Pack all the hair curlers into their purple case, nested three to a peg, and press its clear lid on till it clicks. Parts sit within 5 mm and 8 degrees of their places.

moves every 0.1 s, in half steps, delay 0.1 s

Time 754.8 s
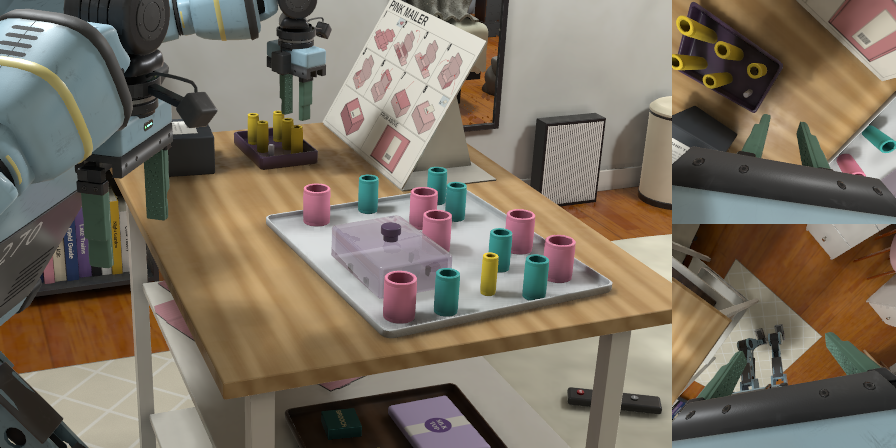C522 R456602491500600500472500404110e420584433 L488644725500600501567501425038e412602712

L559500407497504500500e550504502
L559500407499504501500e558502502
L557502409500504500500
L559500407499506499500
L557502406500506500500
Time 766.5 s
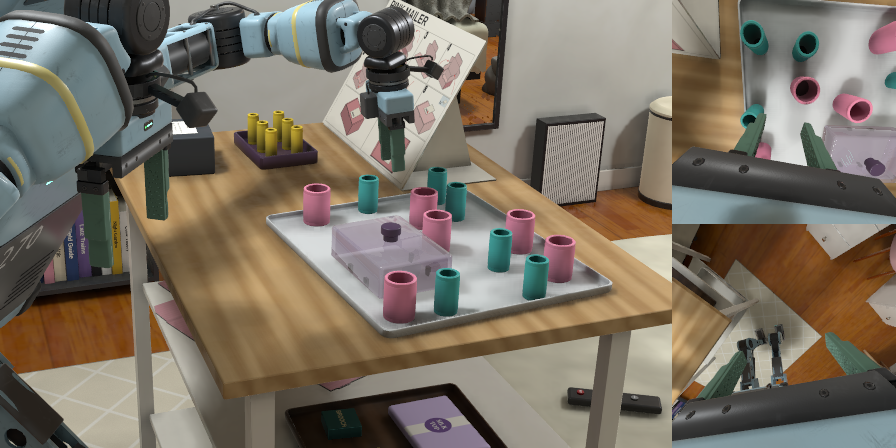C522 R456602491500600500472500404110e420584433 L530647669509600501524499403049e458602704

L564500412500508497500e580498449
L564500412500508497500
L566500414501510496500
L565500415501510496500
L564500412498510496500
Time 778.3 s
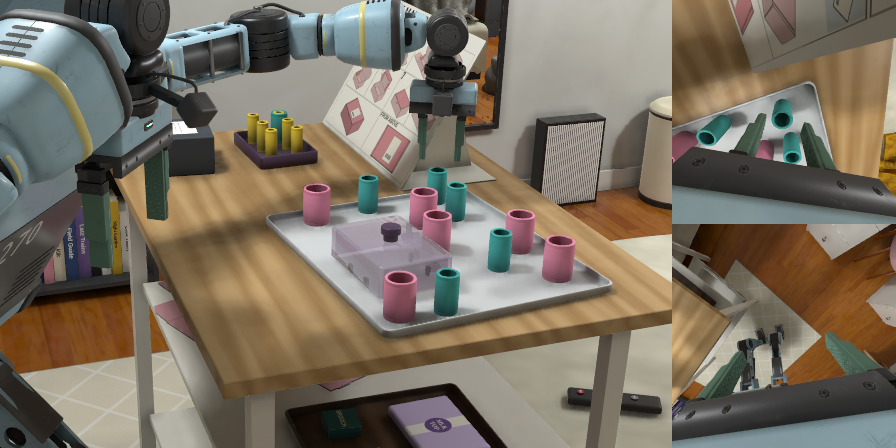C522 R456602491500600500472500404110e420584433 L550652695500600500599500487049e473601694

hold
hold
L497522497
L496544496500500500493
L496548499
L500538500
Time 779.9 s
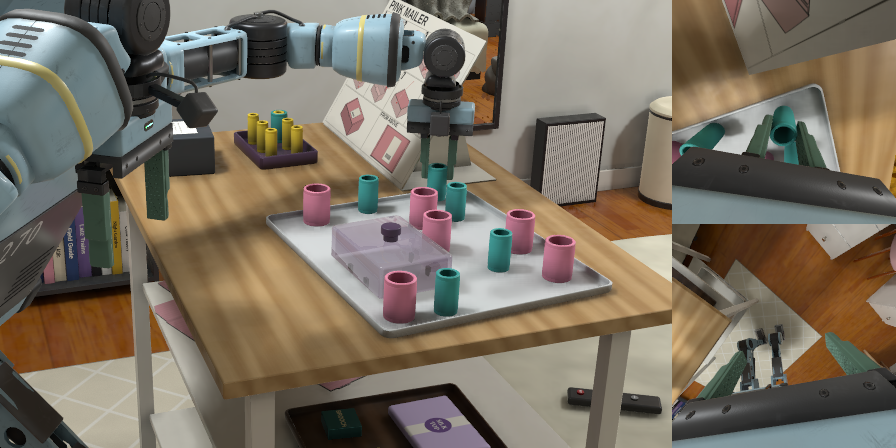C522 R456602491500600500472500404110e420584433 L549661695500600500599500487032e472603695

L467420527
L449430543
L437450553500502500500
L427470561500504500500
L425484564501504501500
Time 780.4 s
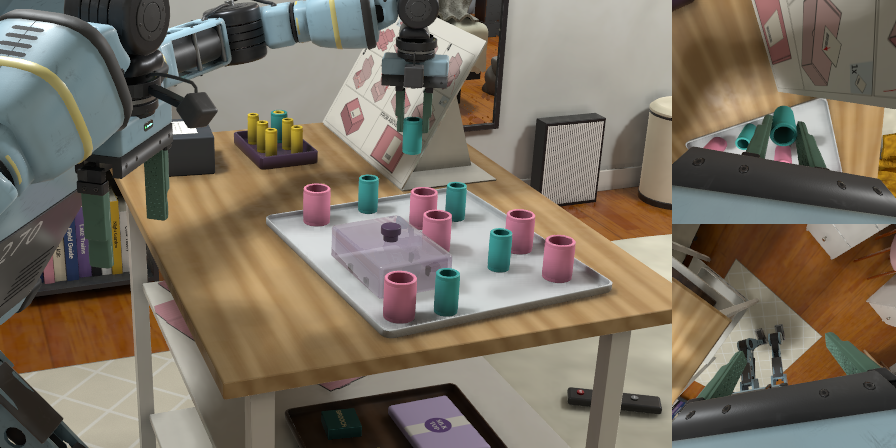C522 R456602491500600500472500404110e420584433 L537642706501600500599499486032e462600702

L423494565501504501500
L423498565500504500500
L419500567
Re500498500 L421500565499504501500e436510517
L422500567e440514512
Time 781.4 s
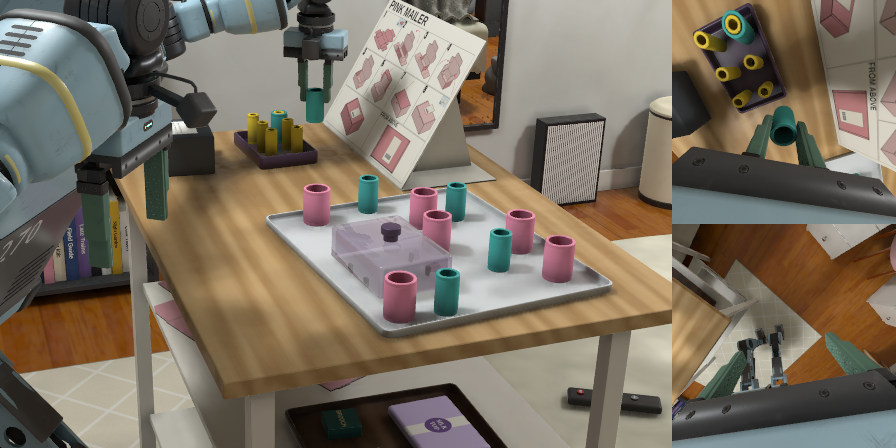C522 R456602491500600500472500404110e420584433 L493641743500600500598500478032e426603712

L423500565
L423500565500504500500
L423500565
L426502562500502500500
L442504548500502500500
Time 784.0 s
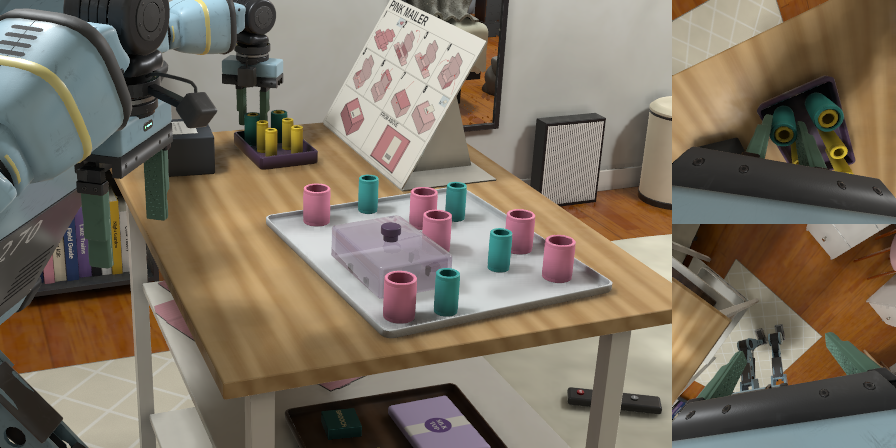C522 R456602490500600500472500404110e420584433 L465661768500600500597500474032e412607712

L500496500
L500476500
L503454494500500500504
L513446471500504500500
L525450444500508500500
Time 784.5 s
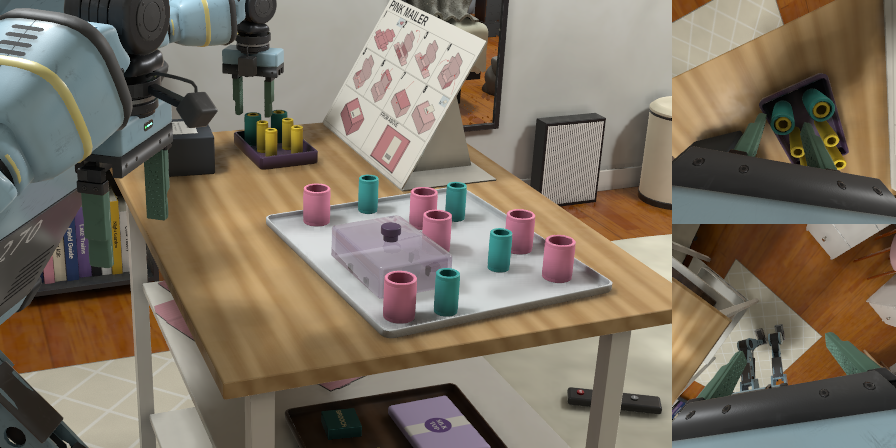C522 R456602491500600500472500404110e420584433 L465654767500600500597500474049e412605712

L536468419500508500500e479508497
L544488405500510500500
L547500402500510500500
L546502401500510500500
L544502402500510500500
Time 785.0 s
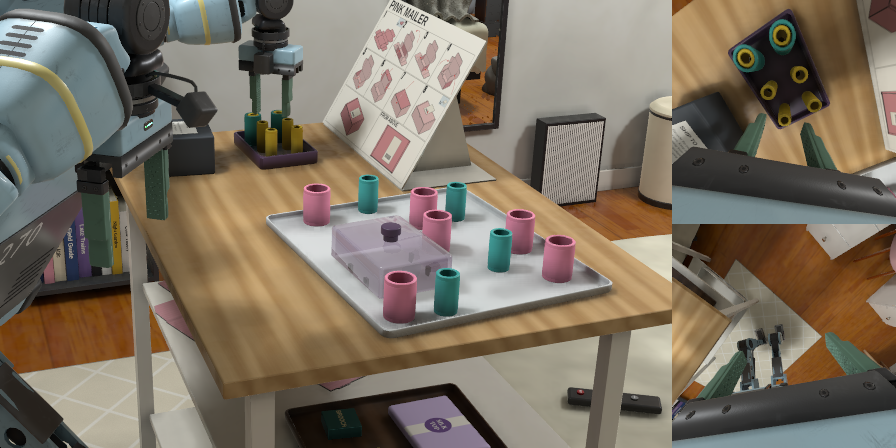C522 R456602491500600500472500404110e420584433 L475649745500600501594500466049e406605711

L546500401497512500500
L548500400497512500500e526504505
L548500400499510499500e528506505
L547500402500510500500e538504506
L546500401500512500500
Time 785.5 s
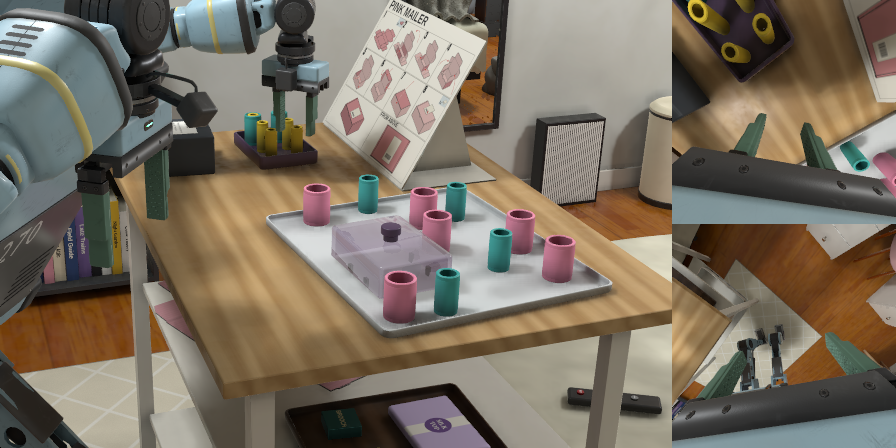C522 R456602491500600500472500404110e420584433 L488649715500600500590500456049e411606712

L546500401499512499500
L546500401499510499500
L547500399500510500500
L547500399499510501500
L547500402497512500500
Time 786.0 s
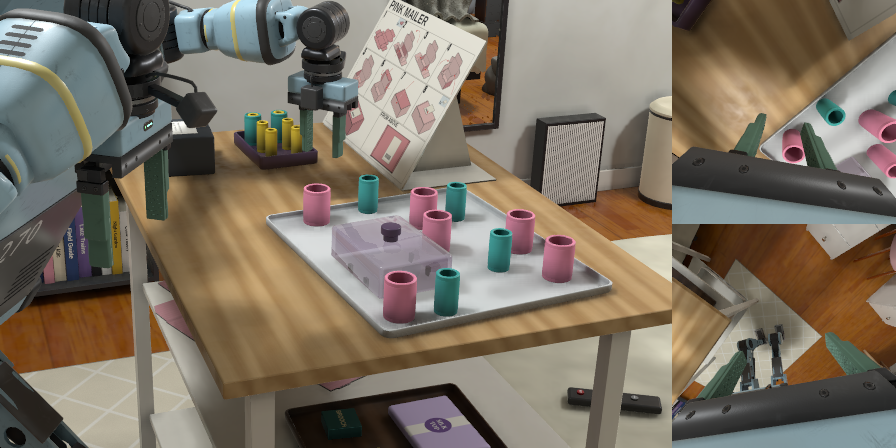C522 R456602491500600500472500404110e420584433 L499649690500600501585500448049e426604712

L548500400499512499500
L547500399500510500500
L547500399500510500500
L546500401499510499500
L546498401499512499500
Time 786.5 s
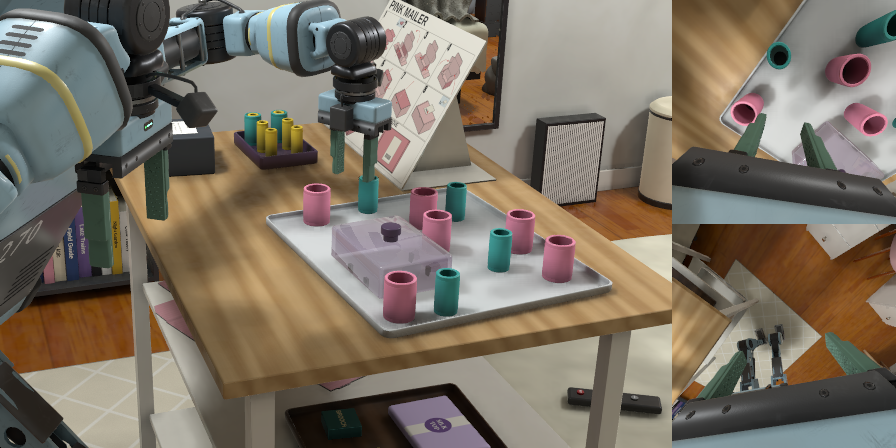C522 R456602491500600500472500404110e420584433 L513649659500600500579500439049e450601707

Re501500501 L546498401499512499500e590488452
L545500398500510500500e590482447
L547498399500510500500
L546500401499512499500
L544500402499512499500
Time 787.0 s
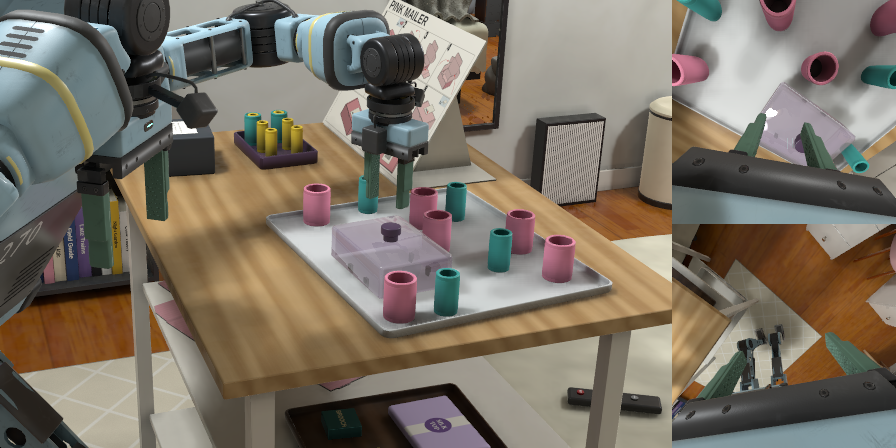C522 R456602490500600500472500404110e420584433 L525649632500600500572500431049e475598693

L544500402500510500500
L546500401500510500500
L544500399499510499500
L544502402499510499500e550496413
L542506408499510499500e543494412
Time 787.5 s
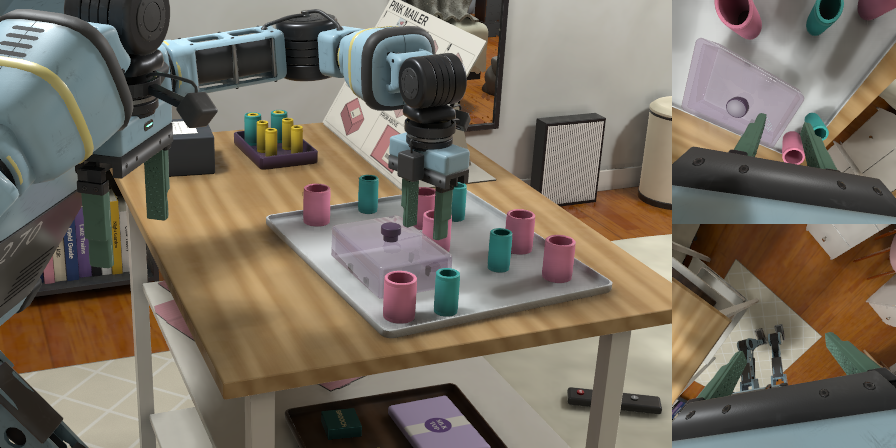C522 R456602491500600500472500404110e420584433 L537649604500600500565500424049e493597671

L533514429500508500500
L521520454
L511514480
hold
L499500501
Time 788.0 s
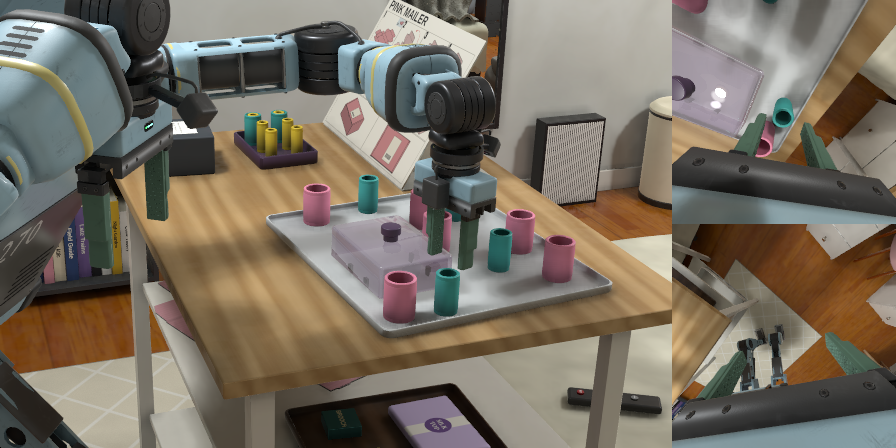C522 R456602490500600500472500404110e420584433 L544652590500600500561500421049e501598654

hold
L500500500
hold
hold
L501522501
L503546503499500499493
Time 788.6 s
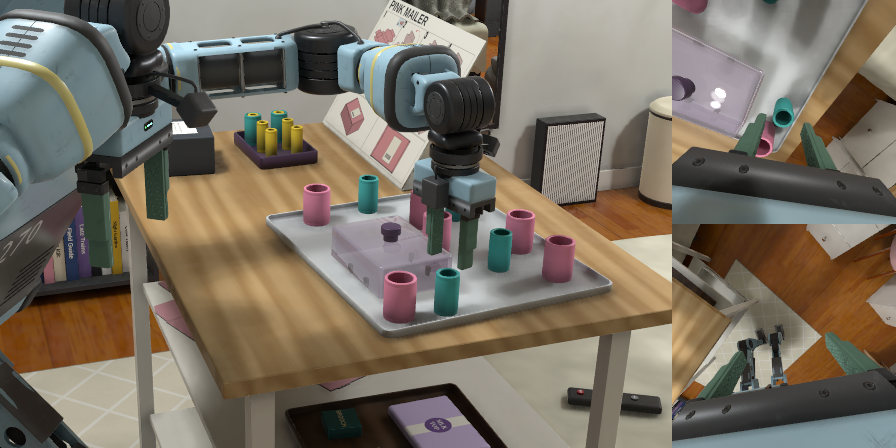C522 R456602491500600500472500404110e420584433 L544653590500600500561500421049e501598654

L503550503
L500540503
L500522500
L500506500
hold
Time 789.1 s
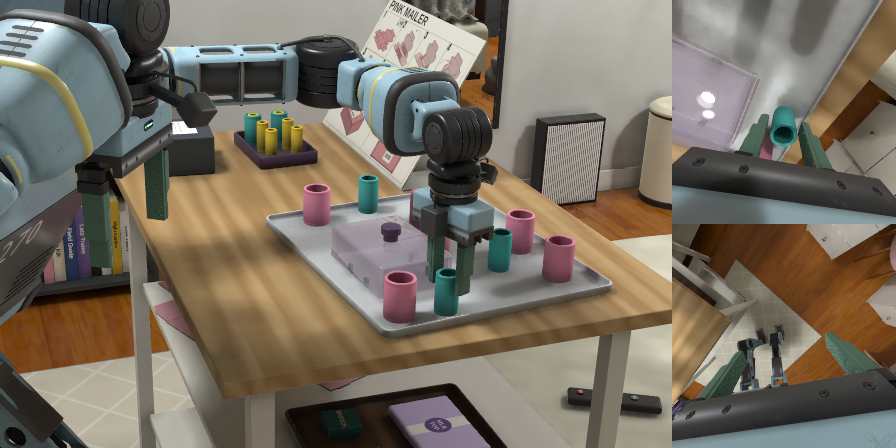C522 R456602491500600500472500404110e420584433 L544663590500600499561499421042e501603654

L500500500501500499488
hold
hold
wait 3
L499474501
L496448507e496474510
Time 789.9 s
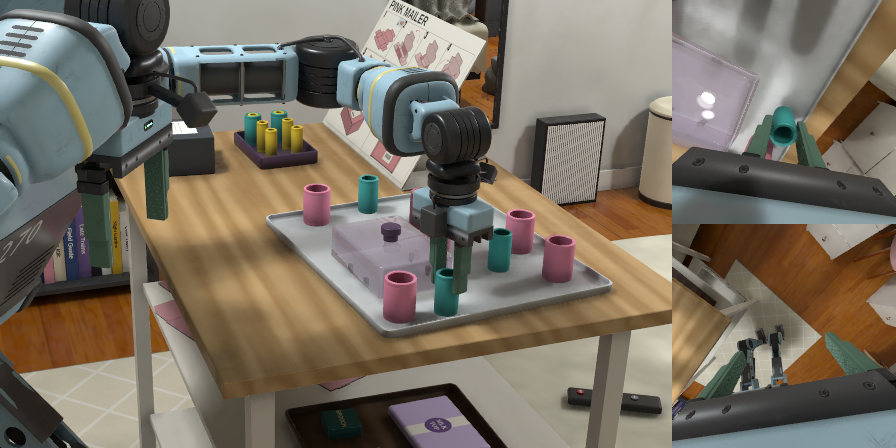C522 R456602491500600500472500404110e420584433 L544663590501600500561499421032e501603654

L490426526e490462526
L482418549e482462543
L475428572499496501500e470470565
L468452588499494501500
L464472598501494501500
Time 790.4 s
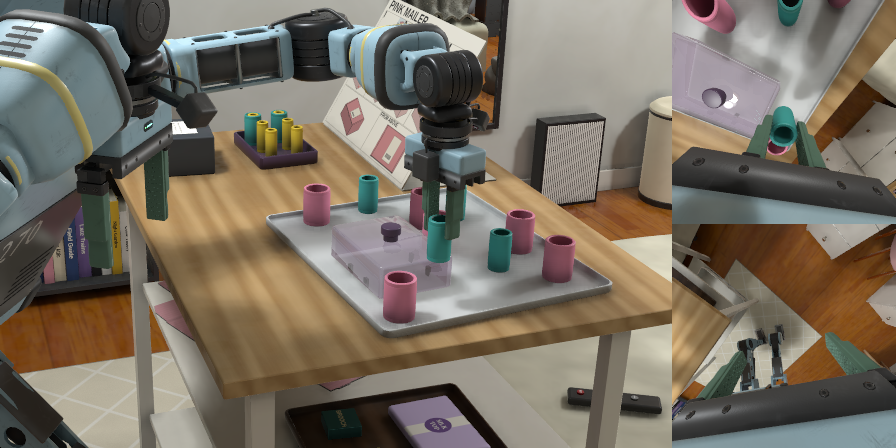C522 R456602490500600500472500404110e420584433 L540644600501600500562499422032e497594664

L463488602501494501500
L463496602500492500500
L463500602500492500500
L462502603501494501500
L462502603501494501500
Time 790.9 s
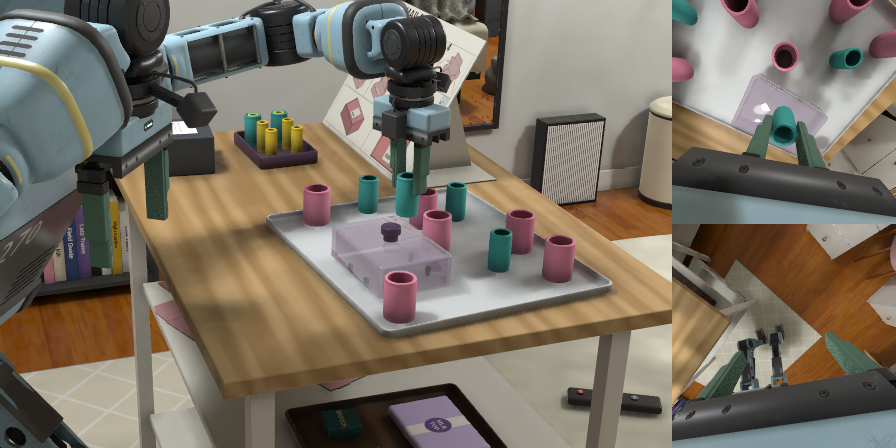C522 R456602491500600500472500404110e420584433 L530640628501600499567499426032e481596687

L462500603501492501500
L462500603501492501500
L462500603500494500500
L462500603500494500500
L460500602501492501500
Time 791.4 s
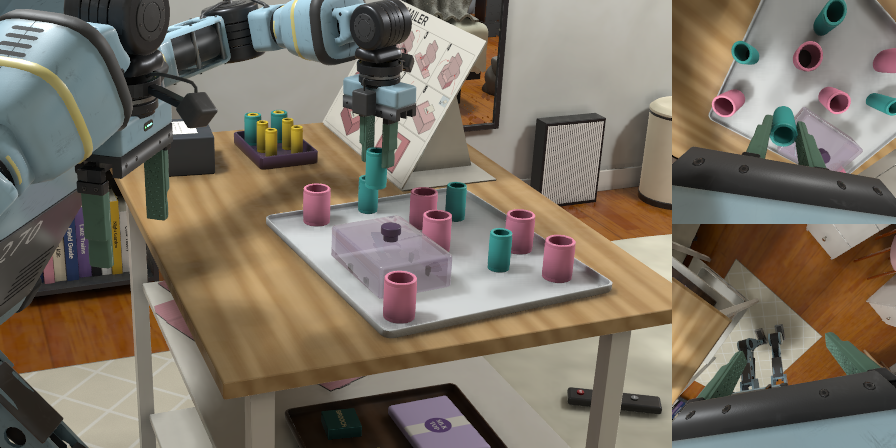C522 R456602491500600500472500404110e420584433 L520641657501600500572499430032e459599703

L462500601501492501500
Re500498500 L462500603500492500500e427516523
L463500602500494500500
L463500602500494500500
L460502602501492501500
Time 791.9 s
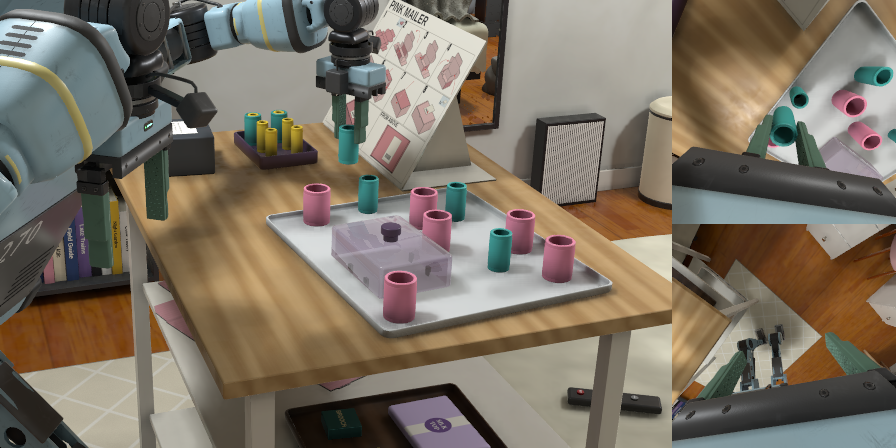C522 R456602491500600500472500404110e420584433 L510640686501600500576499435032e438603711

L460500602501492501500
L462500603501492501500
L463500602500494500500
L462500601500494500500
L462500601500492500500e470482500
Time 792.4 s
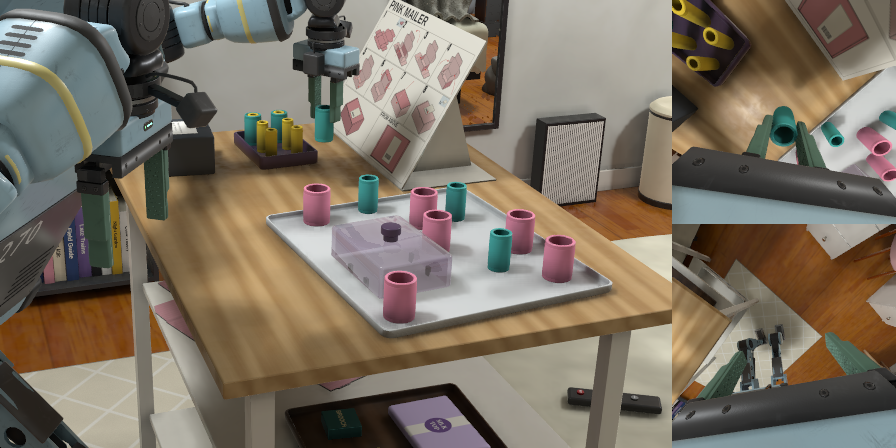C522 R456602491500600500472500404110e420584433 L499641714500600500581499441032e424604712

L463500602500492500500
L463500602503494500500
L463502599503494500500
L463502599500492500500
L464502598500492500500
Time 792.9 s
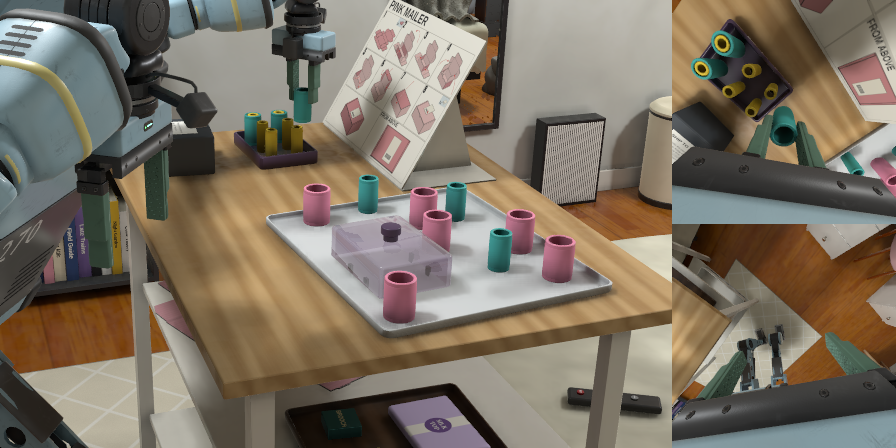C522 R456602491500600500472500404110e420584433 L489641743500600500584500446032e420601712

L473504576
L481508553501498501500
L493504526
hold
L500500500
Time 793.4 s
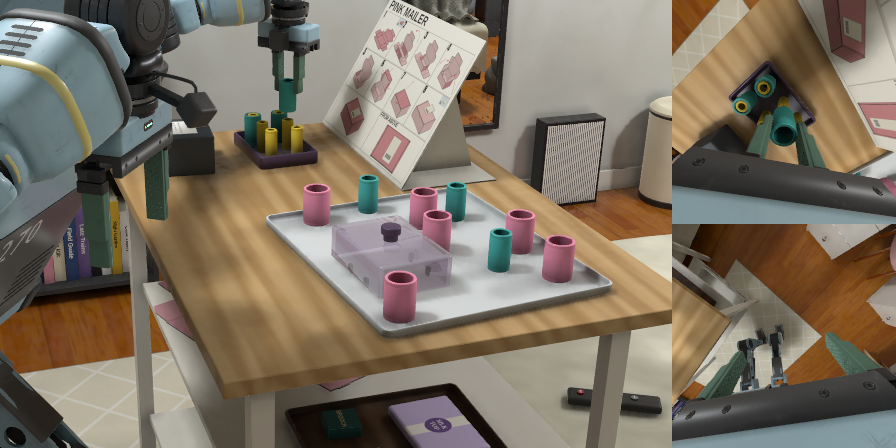C522 R456602491500600500472500404110e420584433 L482642761500600500586500450032e424600712

hold
hold
hold
L501510499
L500520497
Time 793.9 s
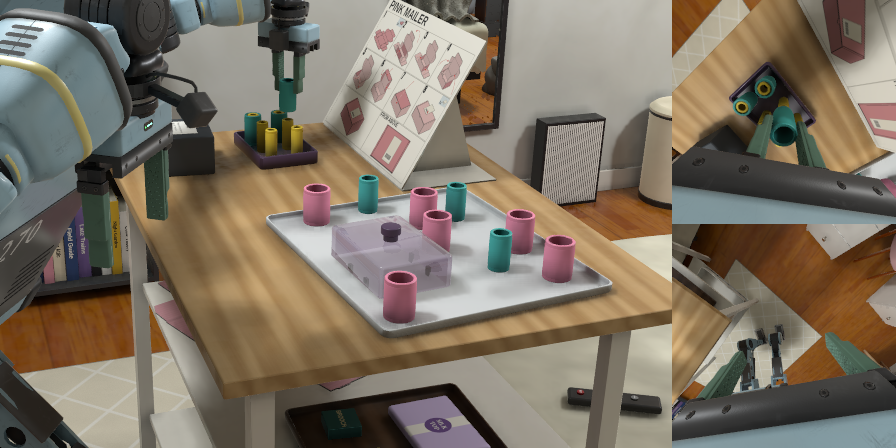C522 R456602491500600500472500404110e420584433 L482642761500600500586500450032e424600712

L499526499e494512500
L500528500
L503536500
L501546499
L500550500
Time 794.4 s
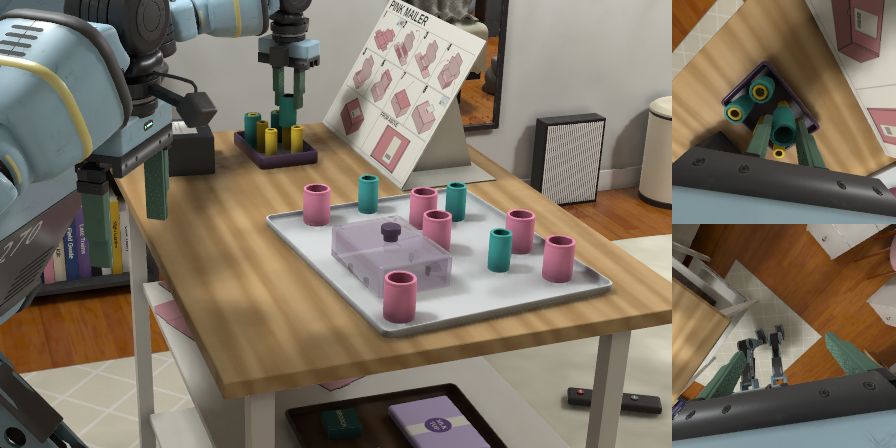C522 R456602491500600500472500404110e420584433 L482651761500600500586500450032e423602712

L500550500
L500538500
L500526500
L499512501
hold
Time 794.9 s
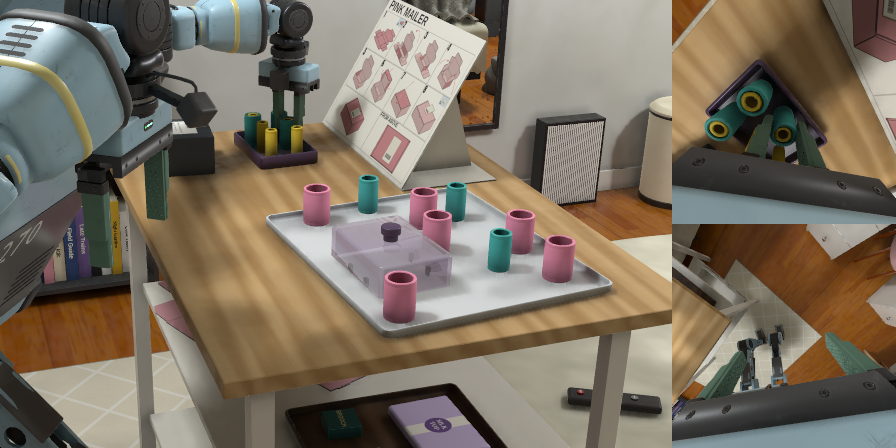C522 R456602491500600500472500404110e420584433 L482661761500600500586500450032e422603712

L500500500
hold
L500500500500500500513
hold
L500498500
hold
L500496500
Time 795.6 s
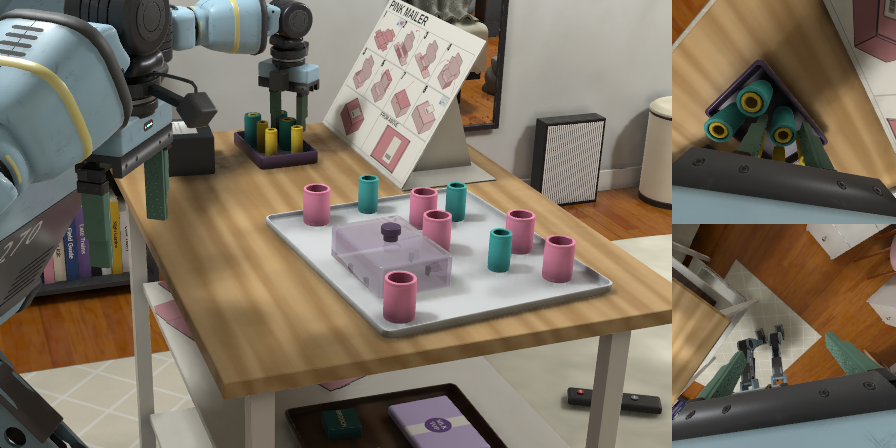C522 R456602491500600500472500404110e420584433 L482661761500600500586500450045e422603712

L500478500
L501454499500500500504
L509434487
L523426472e508494500
L545448451
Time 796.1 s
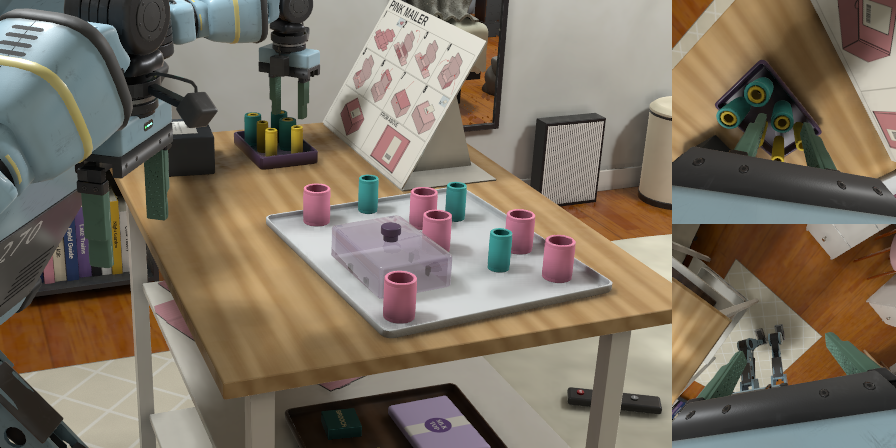C522 R456602491500600500472500404110e420584433 L483652760500600500587500450049e422601712

L562480432
L570496421500498500500
L572498419
L572500422500500500500
L573500421
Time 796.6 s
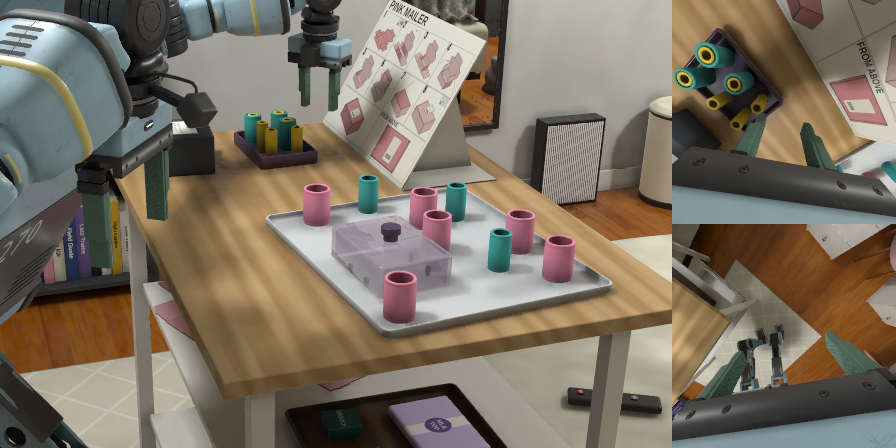C522 R456602491500600500472500404110e420584433 L499645742500600500587500451049e429601712

L572500419
L570500421
L570498421
L570498421
L570500421
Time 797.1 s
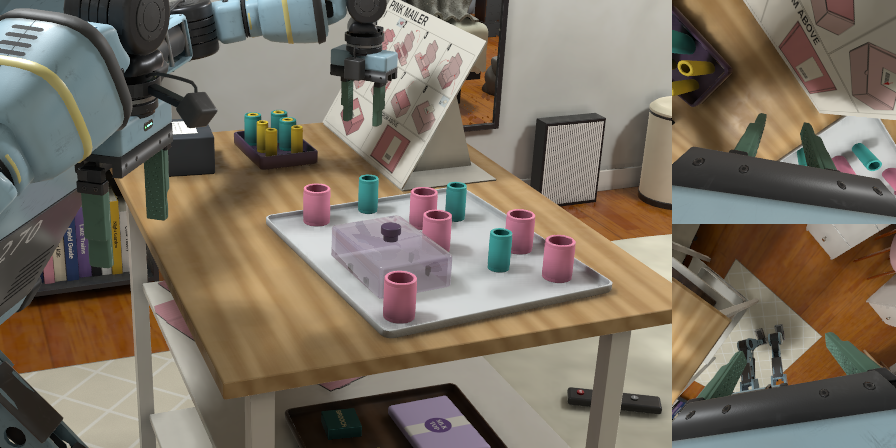C522 R456602491500600500472500404110e420584433 L519645719500600500587500450049e443600710

L572500422
L573500421
L570500421
L569500422e569494463
L570504421
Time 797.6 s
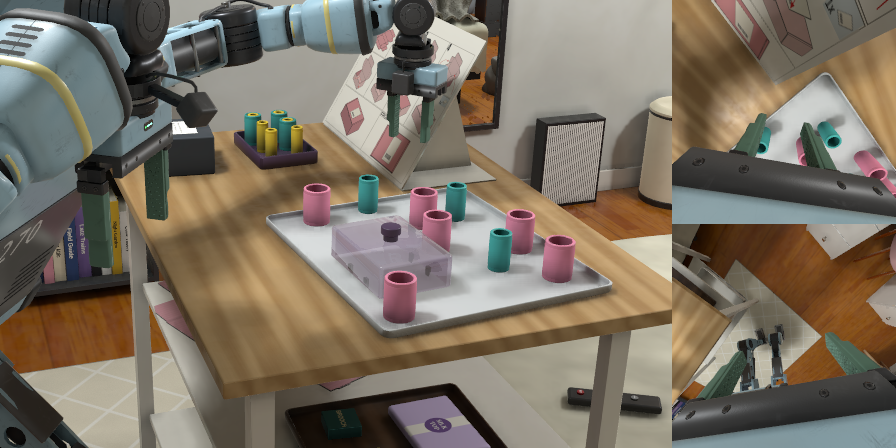C522 R456602491500600500472500404110e420583433 L538645697500600500587500450049e462601702

L569512422
L562524430
L543534453
L523536475
L508524491
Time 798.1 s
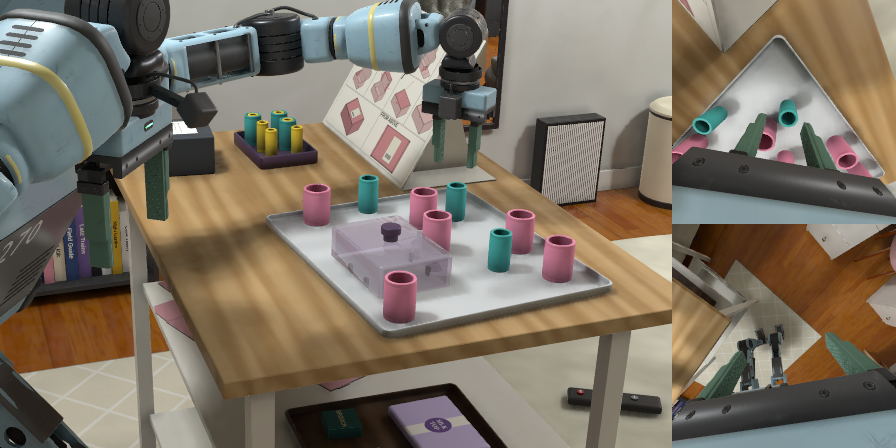C522 R456602490500600500472500404110e420584433 L555650678500600501587500450049e479601689

hold
hold
hold
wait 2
L497522500
L496544499499498501493
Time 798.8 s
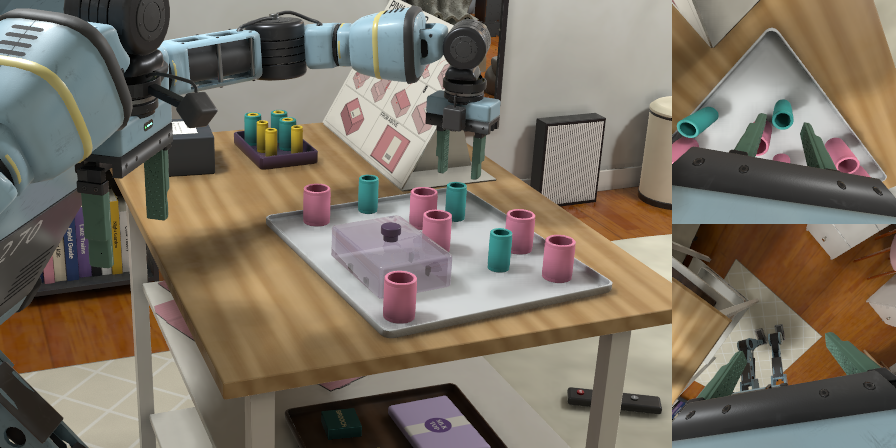C522 R456602491500600500472500404110e420584433 L556653677500600500587500450049e480602688

L499550499
L501540499
L500522500
hold
hold
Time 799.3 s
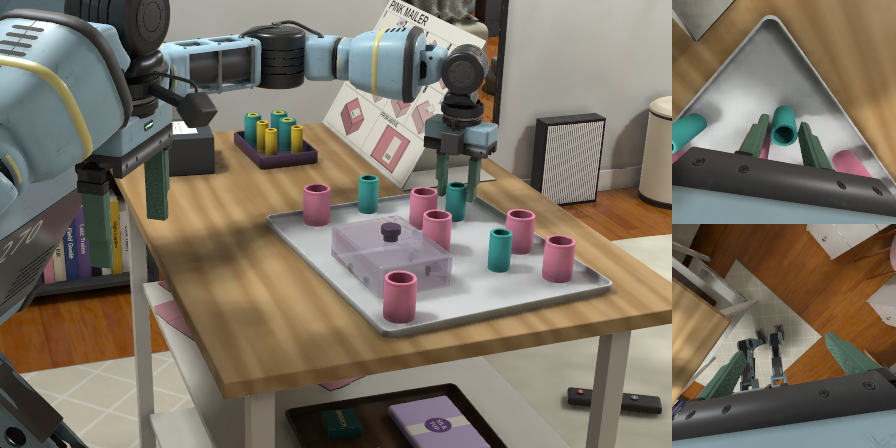C522 R456602491500600500472500404110e420584433 L556663676500600500587500451042e480606688

L500500500500500500488
hold
hold
hold
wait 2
L499478501e497484503
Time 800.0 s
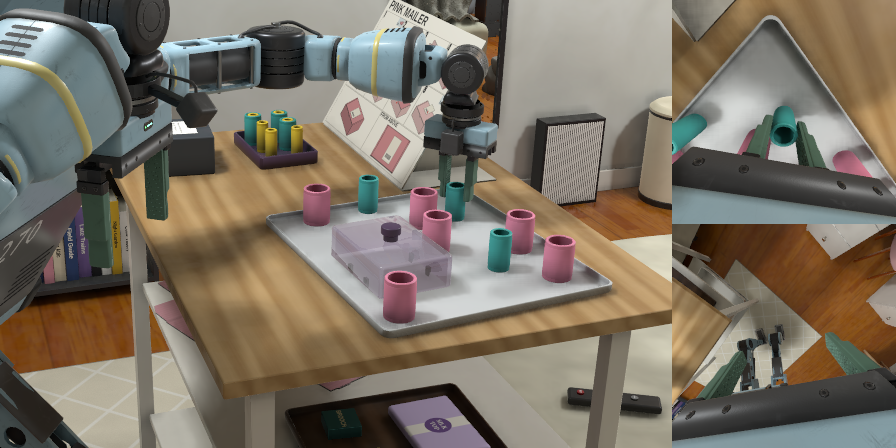C522 R456602491500600500472500404110e420584433 L556663677500600500587500451032e480606688

L496452504
L482430516
L469422531
L454432550
L442450560
